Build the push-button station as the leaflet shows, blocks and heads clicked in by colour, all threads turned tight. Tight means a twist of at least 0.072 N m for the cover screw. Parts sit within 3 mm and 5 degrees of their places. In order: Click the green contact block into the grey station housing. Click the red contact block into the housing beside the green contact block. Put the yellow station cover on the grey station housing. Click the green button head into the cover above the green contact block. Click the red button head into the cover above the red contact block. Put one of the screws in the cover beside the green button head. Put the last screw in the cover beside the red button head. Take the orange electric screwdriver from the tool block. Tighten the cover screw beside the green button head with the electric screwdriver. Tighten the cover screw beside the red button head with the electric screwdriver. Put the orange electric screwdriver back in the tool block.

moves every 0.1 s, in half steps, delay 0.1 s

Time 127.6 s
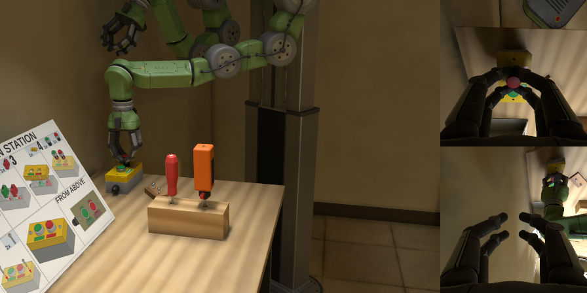C518 R418544633451577459584529454018t518483647i518517646m482517647r482483647e478559691 L429624601500600500597500477000t520505646i518491646m482493646r482507646e504553619

hold
L502506500
L502512500
L504510501t499495497i500508497m500509496r500492497
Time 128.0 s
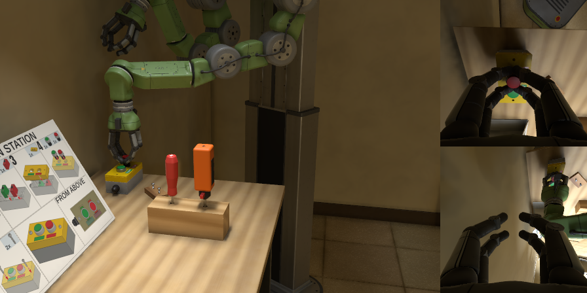C518 R418544633451577459584529455018t518483647i518517646m482517647r482483647e478559691 L429625601500600500597500477000t520504646i518491646m482493646r482507646e504554619

L504510501t499501499i500503499m500502499r500498499
L504512501t499508501i500496501m500494501r500506501
Lt498506501i500498501m500496501r500503501
L506512499t498511501i500492501m500490501r500509501
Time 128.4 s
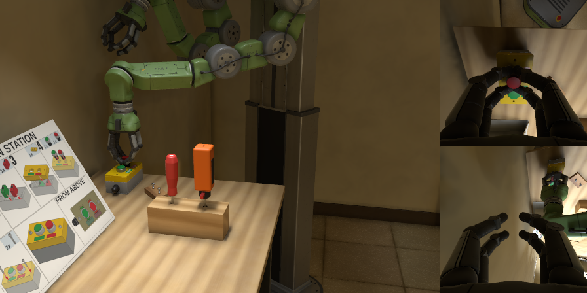C518 R418544633451577459584529454018t518483647i518517646m482517647r482483647e478559690 L428625601499600499597501477000t520507646i518491646m482493646r482508646e503554619

L506510499t498507501i500496501m500494501r500506502
L504506501t499511500i500491500m500491500r500511501
Lt500505500i500494500r500506500
Li500496500m500496500
